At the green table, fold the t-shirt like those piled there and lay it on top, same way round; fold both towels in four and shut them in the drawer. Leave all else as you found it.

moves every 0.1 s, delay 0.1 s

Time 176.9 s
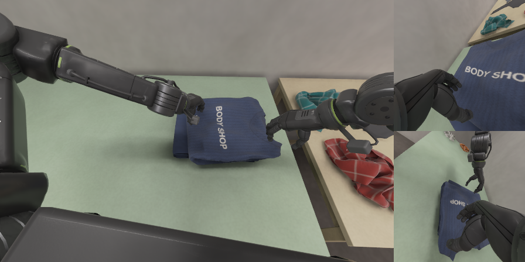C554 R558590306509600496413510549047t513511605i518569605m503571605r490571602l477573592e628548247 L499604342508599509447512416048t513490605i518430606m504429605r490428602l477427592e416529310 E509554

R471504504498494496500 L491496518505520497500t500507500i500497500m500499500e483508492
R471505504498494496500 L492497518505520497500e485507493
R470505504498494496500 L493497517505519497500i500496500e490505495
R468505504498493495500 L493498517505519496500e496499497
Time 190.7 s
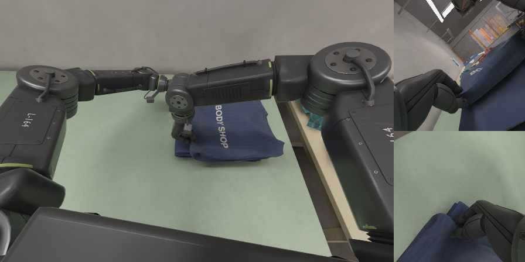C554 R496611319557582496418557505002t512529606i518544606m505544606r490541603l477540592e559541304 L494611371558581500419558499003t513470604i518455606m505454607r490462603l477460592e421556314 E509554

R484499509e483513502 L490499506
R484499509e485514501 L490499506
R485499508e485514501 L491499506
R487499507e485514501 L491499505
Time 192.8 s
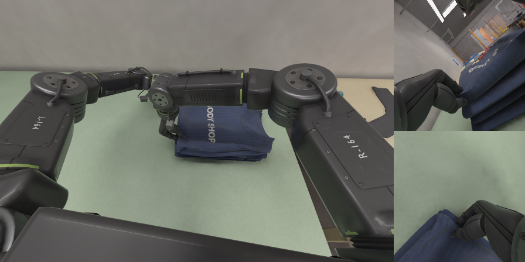C554 R485615325557582496418557506002t512529606i518544606m505544606r490540603l477540592e548550305 L487615376558581500419558499004t513470604i518454606m505454607r490462603l477460592e424560315 E509554

hold
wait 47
R500499499 L500499498
R500498499t505537481i498482492m499492495r500500499l498504501 L500498498t504469484i498520491m499511494r499495501l498496501
R499497499t502511495i499502499m498509499r499513501l496516502 L499498498t501492496i500499498m499494498r499486502l496485502
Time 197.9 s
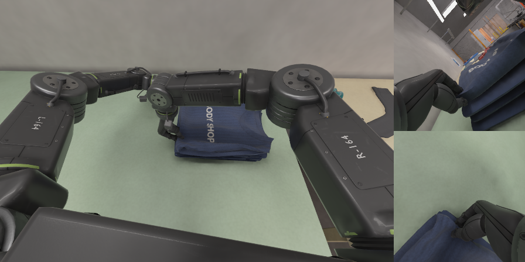C554 R484615325557582496418557506002t512529606i518544606m505544606r490540603l477540592e547550305 L486615376558581500419558499004t513470604i518454606m505454607r490462603l477460592e423561314 E509554

R498497499t500484499i500521500m498520499r499526500l499528501 L498497499t500516501i500480500m499481499r498470501l498474501
R497497499t501477499i500523499m499524499r500523500l502528499 L497496499t500523501i500477499m501477499r499473499l501474499
R497496499t501473499i500521498m500519499r501514499l502516498 L497495499t500526501i499477498m501481499r501482498
R496496499t500487499m500510499r501509499l502507498 L496495498t500513500i499489499m501491499r501492498l501491498
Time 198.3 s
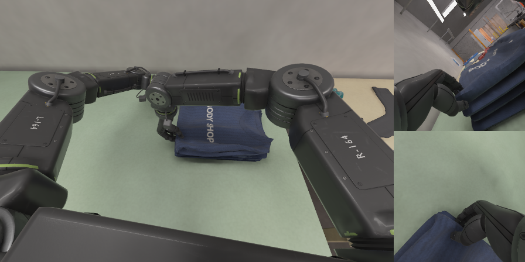C554 R483615325557582496418557506028t512520605i518560606m503561606r489562603l475565594e546549304 L485614376558581500419558499030t513481605i518439607m503438606r488437604l474437594e423560314 E509554

R494495499t500497500i500504500m500503500l501503499 L496495498t500503499i500497499m500497499r501497499l501495499
R492495499 L494495498t500499500
R490495499 L493495499l501499500
R491495499 L491494499
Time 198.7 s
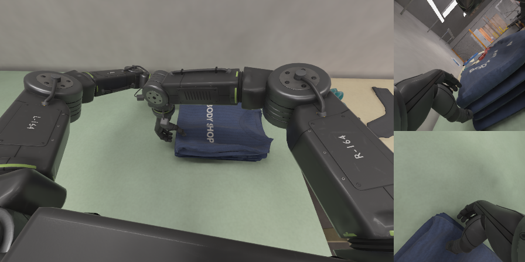C554 R482614325557582496418557506051t513507605i518571605m503571605r490571602l477573592e545549304 L484613376558582500418558499051t513492604i518429605m503429605r489429602l476427592e422559314 E509554

R493494499 L491493499500499500500
R496491499501501502500 L490492498500495501500
R499488498501503505500 L491490496500490503500
R501484497501504507500 L490487493499486504500
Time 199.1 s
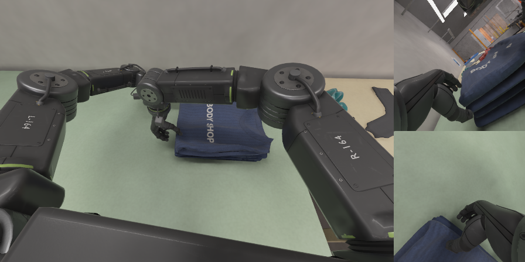C554 R479612325557582496418557506050t513508605i518571606m503571605r490571602l477573592e542549304 L481611376558582501418558498051t512492605i518429605m503429605r489429602l476427592e419558313 E509554

R502481496501505508500 L490485491499484504500
R502478494501505508500 L490483489499484504500
R502476494501505509500 L489482488499484504500
R503474494501505509500e519487500 L489482486499484504500e470477479
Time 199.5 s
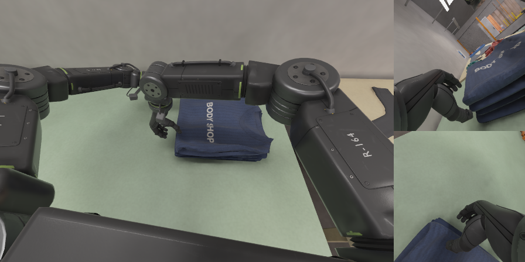C554 R479607324550586495414551510050t513508605i518571606m503571605r490571602l477573592e547547305 L477608374553584509417554484051t512492605i518429605m503429605r489429602l476427592e409551308 E509554

R503474493501505508500 L489481485499483504500e473476478
R503475493501505508500 L489482485499483504500
R504477493501506508500e518483498 L488484485499483505500
R509479492502509508500e521479497 L487486485499482504500
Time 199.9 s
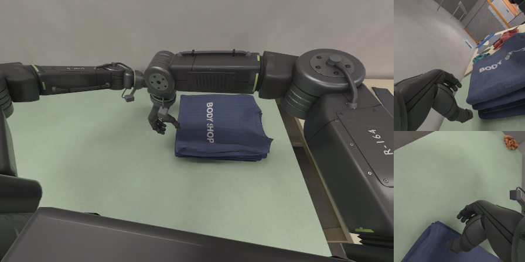C554 R479599323542591494411542516050t513508605i518571606m503571605r490571602l477573592e553543305 L474602371547586517419550469051t512492605i518429605m503429605r489429602l476427592e399544301 E509554

R516480492502512508500e529478495 L486488485499480503500
R528482491503514507500e539482493 L485489484499478502500
R540482490503515507500e551484489 L484490483499477501500
R552482490503516507500e561487484 L483490483498477501500
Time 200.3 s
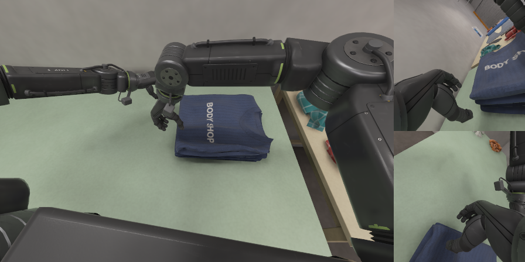C554 R483593321533594492410534527050t513508605i518571606m503571605r490571602l477573592e562536303 L469599367539588526426547452051t512492605i518429605m503429605r489429602l477427592e392539293 E509554

R560483489503516507500e568490478 L483491483498476502500
R566485490503516507500e571493471 L483491483499476502500
R568486490502516507500e572502466 L482491483499476502500e486501478
R566488491502516507500e568507462 L481492484499477502500e485507478
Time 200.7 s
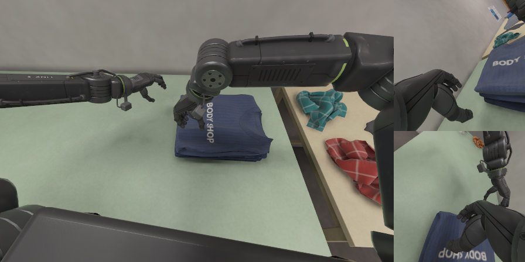C554 R499588318524597490413526543050t513508605i518571606m503571605r490571602l477573592e583532298 L463596362531589533440545434051t512492605i518429605m503429605r489429602l477427592e387537285 E509554

R563490492503516506500 L480491485498478502500e487510480
R558493494503514505500 L480491487495482503500e490507483
R553494496503513504500 L480490489492487504500e492502485
R550495497503512504500 L480490491489492505500e494500487
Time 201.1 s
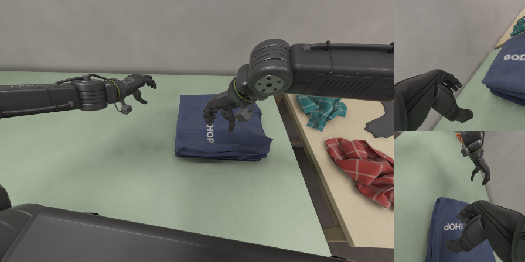C554 R519585316514598490420517558050t513508605i518571606m503571605r490571602l477573592e603534286 L456594358520590538457543420051t512492605i518429605m503429605r489429602l477427592e382539278 E509554

R548496498504511503500 L479490492488494505500e494501488
R546496498504510503500 L479490492487495505500e495501489
R545496498504510503500 L478490492487495505500e495502490
R544497499504511503500 L478490492487495505500e496503492
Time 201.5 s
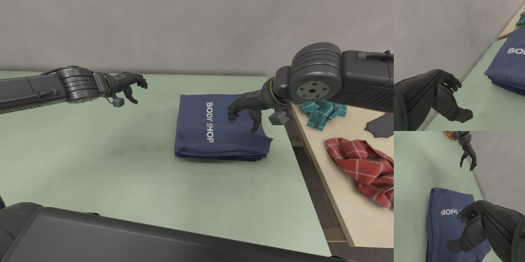C554 R534583316509599493427512568050t513508605i518571606m503571605r490571602l477573592e615536273 L449591355513595528463531412051t512492605i518429605m503429605r489429602l477427592e379540274 E509554

R544497499503511503500 L477489492487495505500e497505494
R543498500503511503500 L477489493488495505500e497504494
R542498500503510503500 L476490494488495505500e498503496
R541498501504510503500 L476490495488495505500e499501498
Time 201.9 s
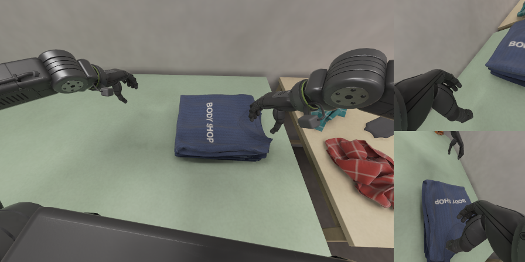C554 R547583316505600496436506576050t513508605i518571606m503571605r490571602l477573592e623540260 L442588353507599515467516407051t512492605i518429605m503429605r489429602l477427592e378542271 E509554

R538498502504510503500 L477490496488495505500e501500502
R528499501503508502500 L483492497491497504500
hold
hold
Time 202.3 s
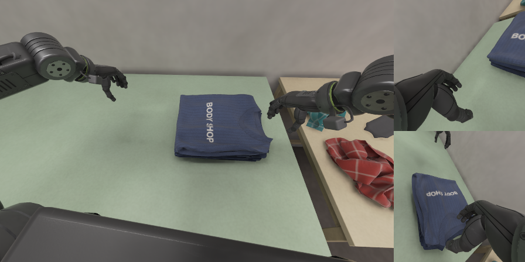C554 R559582317501600499444501583050t513508605i518571606m503571605r490571602l477573592e628542249 L434585351501600503471503404051t512492605i518429605m503429605r489429602l477427592e378542270 E509554

hold
hold
hold
hold
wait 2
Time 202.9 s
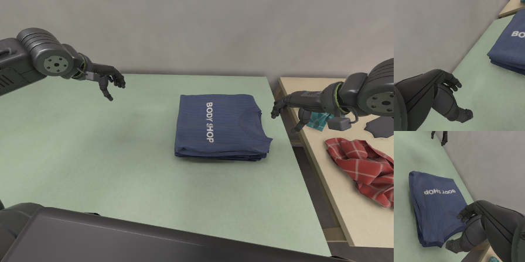C554 R560582317501600500445500584050t513508605i518571606m503571605r490571602l477573592e628543247 L433585351500600501471501404051t512492605i518429605m503429605r489429602l477427592e378542270 E509554

R499500500 L501499499
hold
hold
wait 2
B498500500
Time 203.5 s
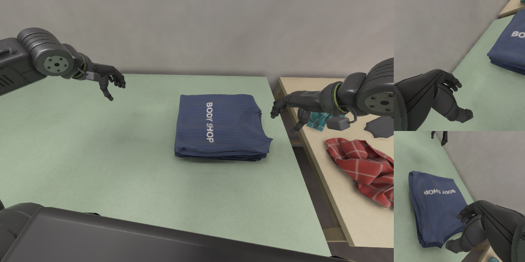C554 R560582318501600500445500584050t513508605i518571606m503571605r490571602l477573592e628543247 L434585351500600501471501404051t512492605i518429605m503429605r489429602l477427592e378542271 E509554

B493501501
B486503501
B479504502
B472505503
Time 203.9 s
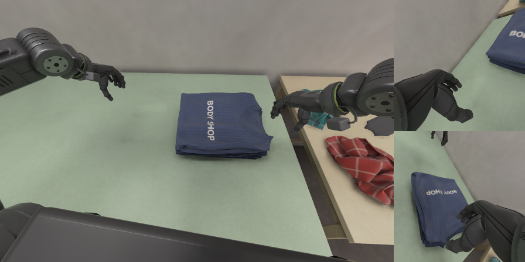C555 R560583317500600500445501584050t513508605i518571606m503571605r490571602l477573592e628543247 L433585350500600501471501404051t512492605i518429605m503429605r489429602l477427592e378542270 E509554

B465506504
R500499498 L500499498 B458508505
B452509505
B447510506
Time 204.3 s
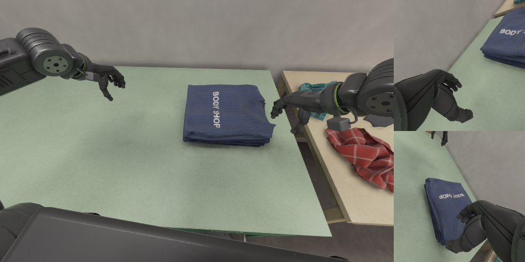C554 R560582317500600500445500584050t513508605i518571606m503571605r490571602l477573592e629543249 L433585351500600501471501404051t512492605i518429605m503429605r489429602l477427592e378542272 E509554

B442510506
B438511507
B435511507
B432512507
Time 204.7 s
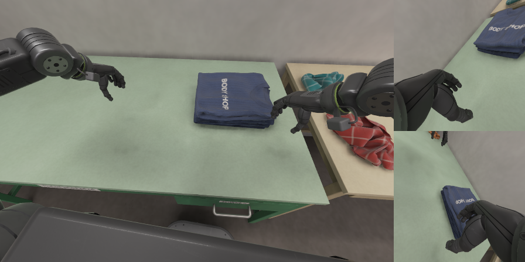C554 R560582317500600500445500584050t513508605i518571606m503571605r490571602l477573592e629543250 L433585351500600501471501404051t512492605i518429605m503429605r489429602l477427592e379542274 E509554

B430512507
B429513508
B428513508
B429513508
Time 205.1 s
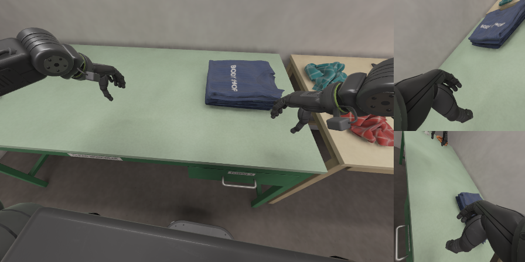C554 R560582317501600500445500584050t513508605i518571606m503571605r490571602l477573592e629543251 L433585351500600501471501404051t512492605i518429605m503429605r489429602l477427592e379542275 E509554

B430512508
B432512507
B434512507
B438511507
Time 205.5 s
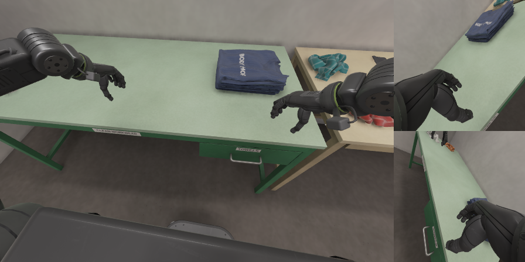C554 R560582318501600500445500584050t513508605i518571606m503571605r490571602l477573592e629543251 L434585351500600501471501404051t512492605i518429605m503429605r489429602l477427592e379542274 E509554

B442510507
B446509506
B451509505
B458508504
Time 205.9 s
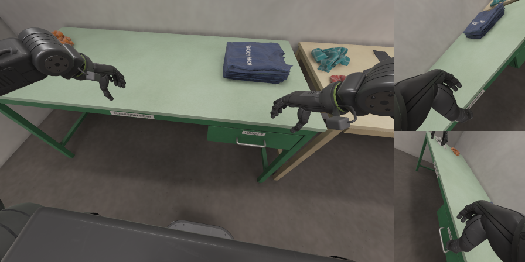C554 R560582318501600500445500584050t513508605i518571606m503571605r490571602l477573592e629543250 L434585351500600501471501404051t512492605i518429605m503429605r489429602l477427592e379542274 E509554

B465507504
B471505503
B477504502
B485503502
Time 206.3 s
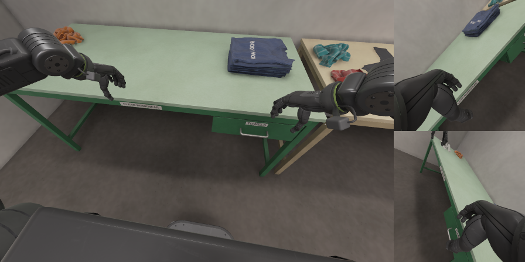C554 R560582318501600500445500584050t513508605i518571606m503571605r490571602l477573592e629543249 L434585351500600501471501404051t512492605i518429605m503429605r489429602l477427592e379542272 E509554

B493501501
hold
hold
hold
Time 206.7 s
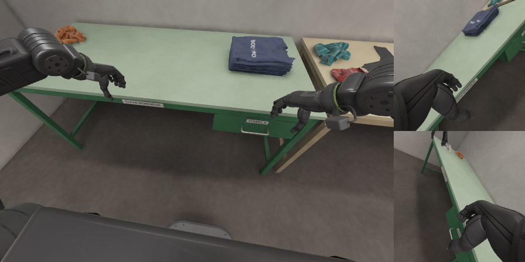C554 R560582318501600500445500584050t513508605i518571606m503571605r490571602l477573592e628543248 L434585351500600501471501404051t512492605i518429605m503429605r489429602l477427592e378542271 E509554

hold
hold
R500501498 L500501498
R500507500e500507501 L500507500e501506501
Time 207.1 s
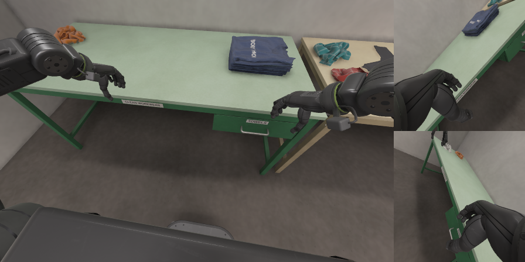C554 R560582317501600500445500584050t513508605i518571606m503571605r490571602l477573592e628543248 L434585351500600501471501404051t512492605i518429605m503429605r489429602l477427592e378542271 E509554

R500515500e500515501 L501514500e501513502
R500522499e500523501 L500522499e501522501
R500529499e500528501 L500529499e500527501
R500532499e500529500 L500532498e500529501
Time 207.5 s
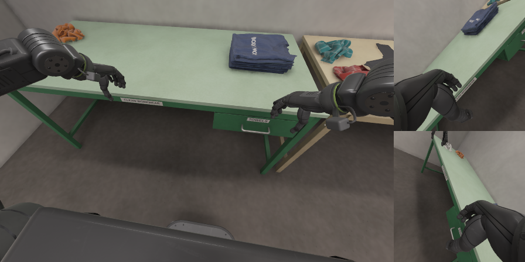C554 R560583318501600500445500584050t513508605i518571606m503571605r490571602l477573592e628542247 L434585351500600501471501404051t512492605i518429605m503429605r489429602l477427592e378541271 E509554

R500532499e500530501 L500532499e500529501
R500529499e500528500 L500529499e500527501
R500528499e500527500 L500527499e500527501
R500526499e500526500 L500525499e500526501
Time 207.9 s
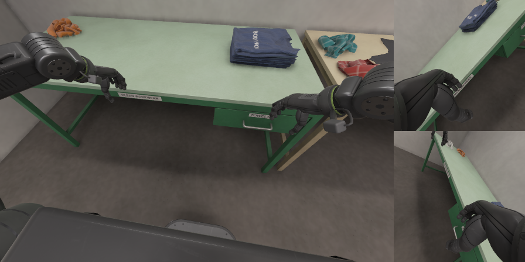C554 R560584318500600500445500584050t513508605i518571606m503571605r490571602l477573592e628543248 L434587351500600501471501404051t512492605i518429605m503429605r489429602l477427592e378541271 E509554

R501526499e500526500 L500525499e500526501
R501523499e500524500 L500523499e500524501
R501522499e500523500 L500522499e500522501
R500520499e500521501 L500520499e501520501
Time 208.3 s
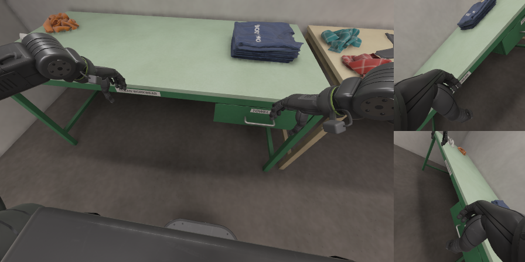C554 R560585318500600500445500584050t513508605i518571606m503571605r490571602l477573592e628543247 L434587351500600501471501404051t512492605i518429605m503429605r489429602l477427592e378542271 E509554

R500520499e500521501 L500521499e501521501
R500521499e500522501 L500521499e501522501
R500522499e500523501 L500522499e501523501
R500521499e500523501 L500521499e501523501
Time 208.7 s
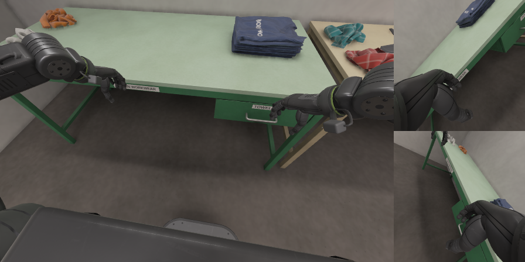C554 R560584318501600500445500584050t513508605i518571606m503571605r490571602l477573592e628543248 L433587351500600501471501404051t512492605i518429605m503429605r489429602l477427592e378542271 E509554

R500517499e500522501 L500517499e501522501
Le501515501
R500505499
hold
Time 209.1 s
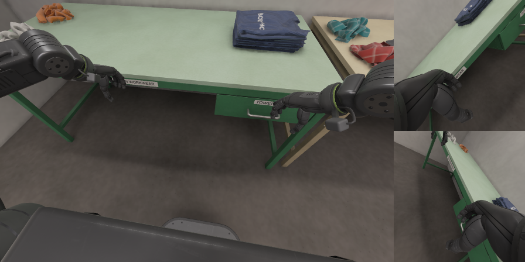C554 R560583318501600500445500584050t513508605i518571606m503571605r490571602l477573592e628543247 L433585351500600501471501404051t512492605i518429605m503429605r489429602l477427592e378542271 E509554

hold
hold
L501500499
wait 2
Rt513506500i500508499m500503500r500501500
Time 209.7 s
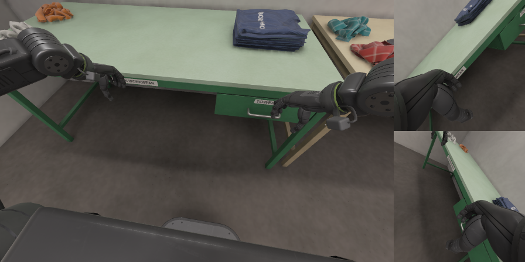C554 R560582318501600500445500584050t513508605i518571606m503571605r490571602l477573592e628543248 L434585351500600501471501404051t512492605i518429605m503429605r489429602l477427592e378542271 E509554

Rt536526494i502524494m500513501r499509500l499502499
Rt545546481i504540484m500534497r498524497l495512495
Rt531559466i504535483m500546487r497539488l492520490
Rt500558462i503522486m500538484r497539481l491524484
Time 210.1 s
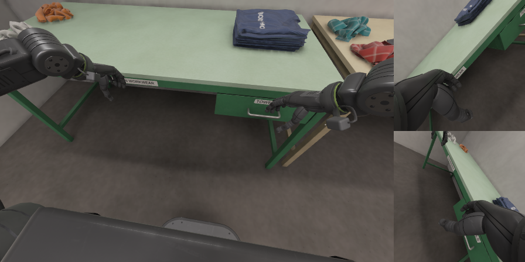C554 R560582318501600500445500584047t555539595i520602597m503595606r488587602l474580589e628543248 L434585351500600501471501404051t512492605i518429605m503429605r489429602l477427592e378542271 E509554

Rt488538473i501509492r498522487
Rt487520485i501507493m500511490r499511491
Rt494506496i500498501m501503497r499503497l499505495
Rt500499502i498478510m501486508r500493504l500499500
